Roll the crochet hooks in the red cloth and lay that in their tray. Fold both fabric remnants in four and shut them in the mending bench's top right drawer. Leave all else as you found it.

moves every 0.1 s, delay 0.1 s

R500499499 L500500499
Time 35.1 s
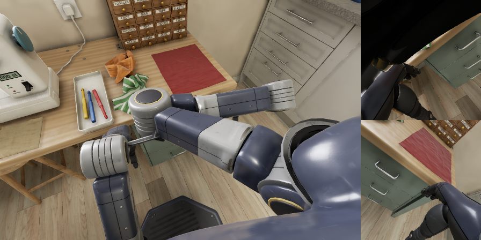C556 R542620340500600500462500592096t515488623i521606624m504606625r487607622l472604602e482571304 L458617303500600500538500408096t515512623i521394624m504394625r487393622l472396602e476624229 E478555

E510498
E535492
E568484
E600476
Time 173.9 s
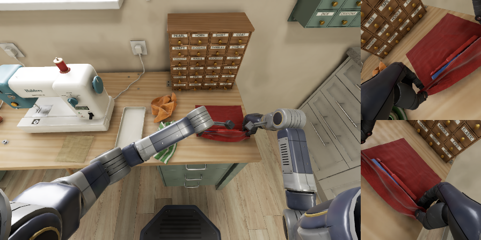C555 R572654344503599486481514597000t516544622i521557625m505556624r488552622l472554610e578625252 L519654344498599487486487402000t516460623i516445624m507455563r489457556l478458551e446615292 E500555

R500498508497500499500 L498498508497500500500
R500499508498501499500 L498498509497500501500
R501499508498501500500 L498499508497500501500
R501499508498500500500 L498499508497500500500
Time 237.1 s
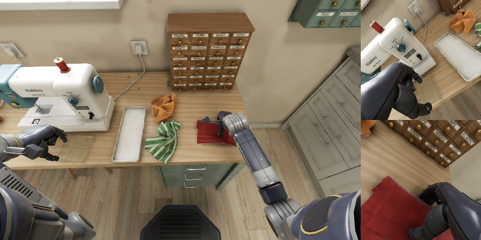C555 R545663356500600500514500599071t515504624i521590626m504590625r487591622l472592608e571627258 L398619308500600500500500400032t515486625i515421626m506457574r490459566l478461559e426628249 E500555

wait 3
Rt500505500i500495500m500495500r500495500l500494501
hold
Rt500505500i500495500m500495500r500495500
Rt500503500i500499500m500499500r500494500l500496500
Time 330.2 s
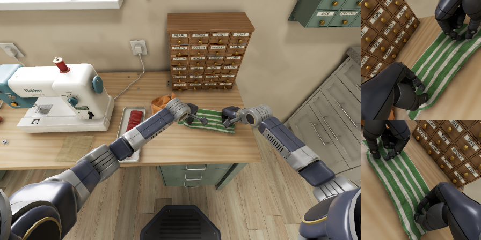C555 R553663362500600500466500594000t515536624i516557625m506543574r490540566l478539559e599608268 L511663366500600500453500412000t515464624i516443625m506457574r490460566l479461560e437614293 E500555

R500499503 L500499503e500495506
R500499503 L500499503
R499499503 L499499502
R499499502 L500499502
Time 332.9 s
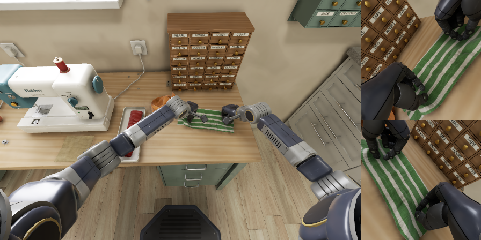C555 R553664365500600500466500594000t515541622i517553624m506544567r491540559l479540553e598607271 L511663369500600500453500412000t515464624i516443625m506457574r490460566l479461560e438612295 E500555

R500500503t500495502i499505502m500500509r499499508l500499507 L499500502
R500500503t500494502 L499500503t500500499
R500499502t500494502
Rt499495501r500500502
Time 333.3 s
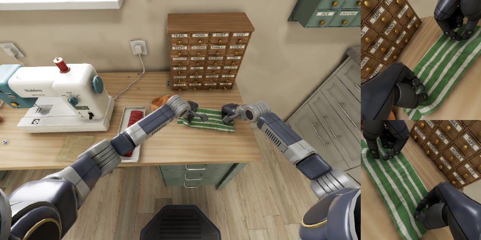C555 R553663366500600500466500594000t516539624i516556625m507543572r490540564l479539558e598607272 L511663370500600500453500412000t515463625i516443625m506457574r490460566l479461560e438612296 E500555

Rt499495501
R500499499
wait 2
R499500499t499499500
hold
Lt500501500i500498501
R499495499 L499495499i499498501
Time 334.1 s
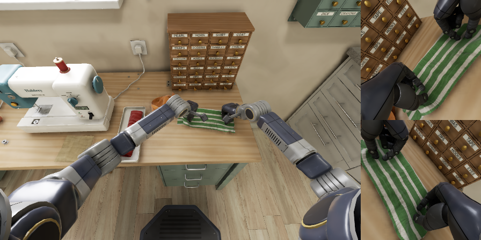C555 R553663367500600500466500594002t515534625i516558626m506544575r490540566l479539560e598607273 L511663370500600500453500412000t515464624i516443625m506457574r490460566l479461560e438612296 E500555

R499488499i500502500 L499488499t500502500i499497500
R500480499t500499500 L499481500t500502500
R500475499t501500500 L499475499t500501500i500499499
R497474500501501500500t501498500i500503500 L496473498t500503500i499497500
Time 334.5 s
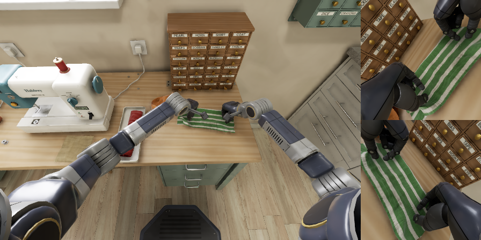C555 R553659366500600500466500594003t514533625i516559626m506544575r490540566l479539560e599606273 L511659370500600500453500412002t515466624i516441626m506457574r490460566l479461560e437611296 E500555

R492476501502502501500t501500500i500501500 L492474496500501500500t500502500i500498500
R484478504502503501500t500497500i499504500e499495511 L483476494500502500500t500504500i499496500
R476480506502503500500t500500499i500501500e495495517 L474478492500503500500t501502500i500498500
R469483508503503500500t500497500i499504500e490497520 L466481489t500505500i499495500
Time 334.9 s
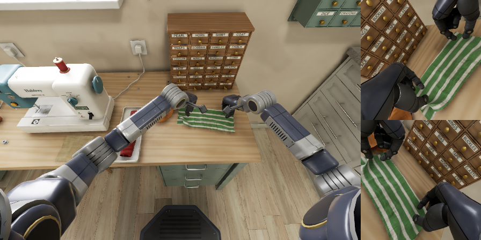C555 R550648368499600502468498595005t515532625i516561626m506544575r490540566l479539560e600604275 L507648369500600501452500412006t515468624i515438625m506457574r490460566l479461560e434610297 E500555

R464485509503503501500t500499500i500501500 L461483487499502500500t500502500i500498500
R462487510503503501500t500496500i500504500 L458485486499502500500t500505500i500495500e474505483
R461490511502503500500t500499500i500501500 L457487486499502500500t500501500i500498500
R462494511502503500500t500496500i499504500 L459490487500502500500t500505500i500495500
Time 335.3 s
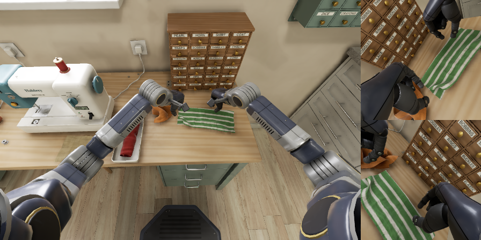C555 R535642372498600506473494596009t515530625i516564625m506544575r490540566l479539560e594603284 L491640364500600500449500414012t515472624i515435625m506457574r490460566l479461560e424613290 E500555

R465497510503503501500t500499500i499501500 L463494488500503500500t500502500i500498500
R466499509503503501500t500496500i500504500e479498519 L465495488t500504500i500496500
R466500510503503501500t500499500i500501500e478496520 L466495488499502500500t500502500i499498500
R466500510503503500500t500497500i500503500 L465496489t500504500i499496500
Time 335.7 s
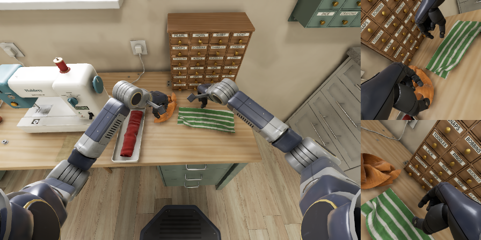C555 R520640377498600509477491597013t515527625i515566625m506544575r490540566l479539560e585602294 L475637359500600501446501416017t515476624i515431625m506457574r490460566l479461560e416616280 E500555

R466500511503503500500t500499500i500501500 L464497489500501501500t501502500i500498500
R465500511503503501500t500497500i500503500 L464497488500501501500t500504500i500496500
R464500511503503501500t500499500i500501500 L465498488499502500500t500502500i500499500e490501482
R466501510503503500500t500497500i499503500 L467498489t500504500i500497500e490500485
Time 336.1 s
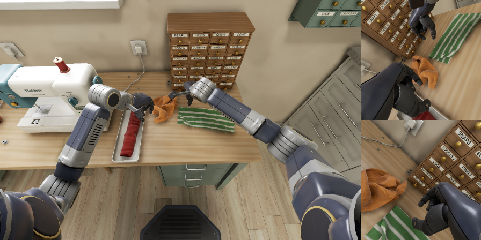C555 R505641382498599513482487597017t515525625i515569626m506544575r490540566l479539560e574601302 L459636354500600500445500417023t515479624i515427625m506457574r490460566l479461560e412619271 E500555

R470501510503503500500t501499500i500501500 L471499490500501500500t500502500i500499500e493501487
R477501507t500498500i500502500 L477499492500501500500t500502500i500498500
R484500505501501501500t500498500 L484499494
R491500503501501501500 L492499496t500501500
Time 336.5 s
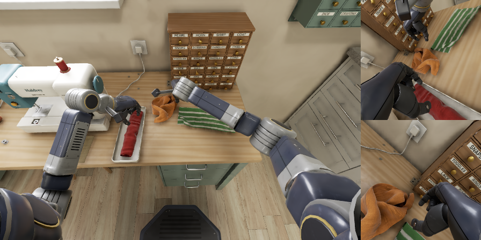C555 R492641387498599516486484598020t515523624i515571626m506544575r490540566l479539560e562598307 L447635350501600500443501418027t515482624i515425625m506457574r490460566l479461560e410619264 E500555

Rt500499500i500501500 Li500499500
L500499499
hold
hold
hold
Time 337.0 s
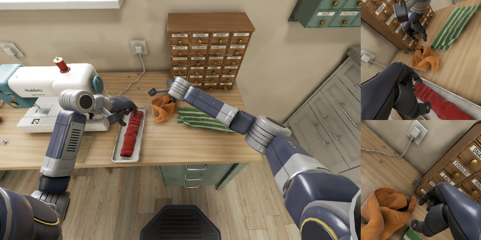C555 R489642388498599517487483598022t515521624i515572626m506544575r490540566l479539560e559598308 L444635349501600500443500418028t515483624i515423625m506457574r490460566l479461560e409619263 E500555

hold
R502499498 L502499499
hold
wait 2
R506498497500500502500 L503501501500499500500
